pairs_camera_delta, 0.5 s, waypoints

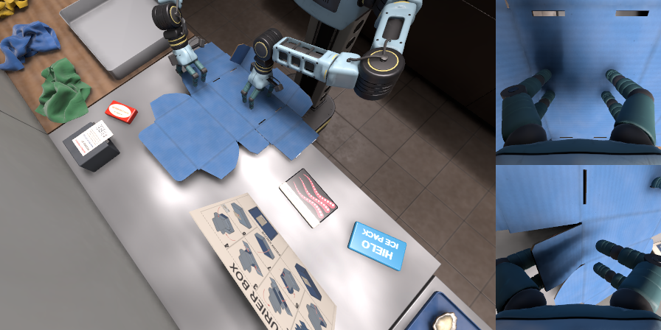R -192 -305 848, 25 67 70, 64 42 -64, 42, tips 18 -29 113, 19 29 113, -19 29 113, -19 -29 113. L 34 -257 856, -11 42 90, -73 59 -36, 76, tips 19 46 131, 19 -46 131, -19 -46 131, -19 46 131. Base. Camera 1577, -2 -31 -95

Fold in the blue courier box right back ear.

R: position x=+48 y=+59 z=-9 rotation rx=+19.7 ry=-6.6 rz=+3.5 grip=-1 thumb thumb_x=+0 thumb_y=+1 thumb_z=+0 index index_x=+0 index_y=+0 index_z=+0 middle middle_x=+0 middle_y=+0 middle_z=+0 ring ring_x=+0 ring_y=+0 ring_z=+0 | L: position x=-1 y=+7 z=+15 rotation rx=+6.6 ry=+6.9 rz=-2.9 grip=+1 thumb thumb_x=-1 thumb_y=+0 thumb_z=+0 index index_x=+0 index_y=-2 index_z=+0 middle middle_x=+0 middle_y=-2 middle_z=+0 ring ring_x=+0 ring_y=+1 ring_z=-1 | base forward=+0 left=+0 turn_left=+0.0
